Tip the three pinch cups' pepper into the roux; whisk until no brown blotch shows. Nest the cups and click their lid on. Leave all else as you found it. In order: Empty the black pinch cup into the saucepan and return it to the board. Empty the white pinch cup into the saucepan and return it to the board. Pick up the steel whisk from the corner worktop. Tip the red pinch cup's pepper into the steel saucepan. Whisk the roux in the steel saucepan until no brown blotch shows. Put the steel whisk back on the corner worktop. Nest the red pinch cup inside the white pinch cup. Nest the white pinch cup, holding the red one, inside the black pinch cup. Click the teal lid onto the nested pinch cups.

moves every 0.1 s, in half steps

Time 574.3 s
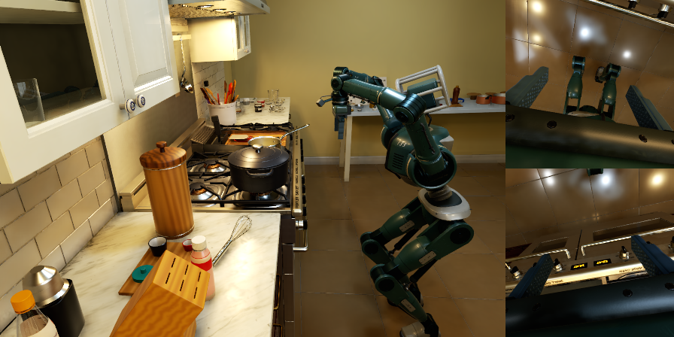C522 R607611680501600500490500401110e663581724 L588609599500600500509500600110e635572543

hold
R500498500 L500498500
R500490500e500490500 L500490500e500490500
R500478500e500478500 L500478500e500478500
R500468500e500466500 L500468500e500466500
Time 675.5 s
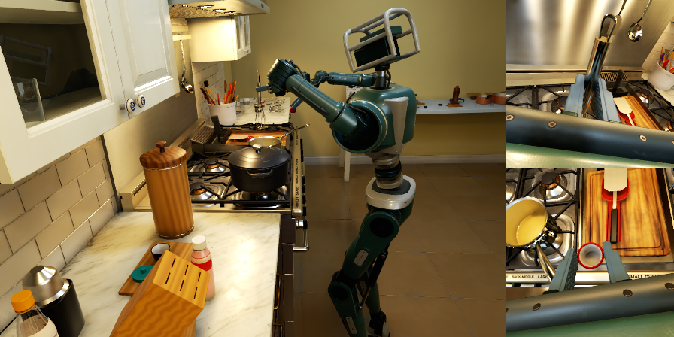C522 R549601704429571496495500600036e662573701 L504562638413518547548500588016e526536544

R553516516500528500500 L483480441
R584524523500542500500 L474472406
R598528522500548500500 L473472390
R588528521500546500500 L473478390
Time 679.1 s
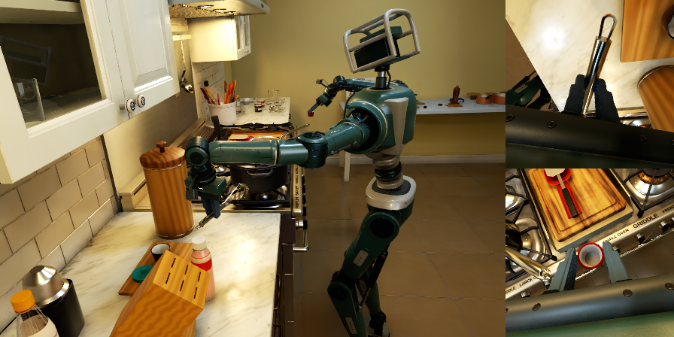C522 R574609711435571528539500592036e684584692 L467625467508597522411497546016e537578467

L502522498
L500506500
hold
hold
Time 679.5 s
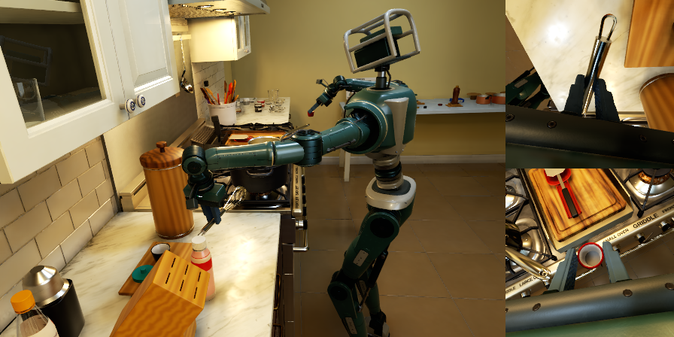C522 R574609711435571528539500592036e684584692 L467628466511597523410500544016e535577469

hold
hold
hold
hold
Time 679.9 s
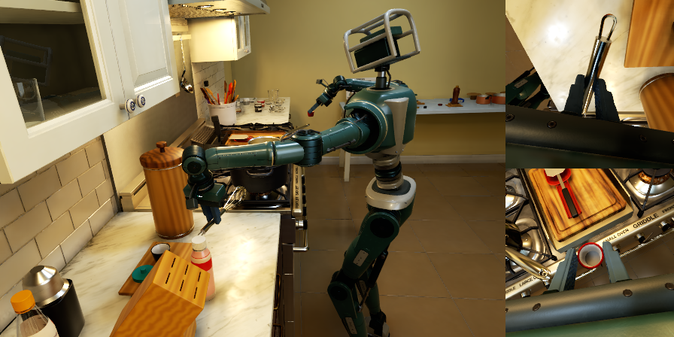C522 R574609711435571528539500592036e684584692 L467628466511597523410500544016e535577469

hold
R500464500 L505518510
R500428500 L509540517
R500408498 L512572519
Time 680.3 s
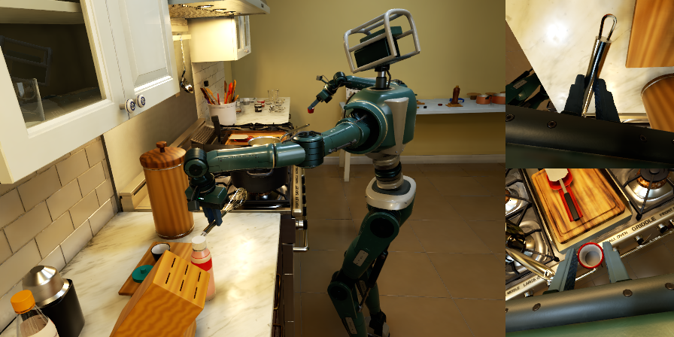C522 R574602711435571528539500592036e682583693 L468632468511597523410500544016e536579467

R500416498 L510592519
R500444500 L507598515
L505590510
L502570504
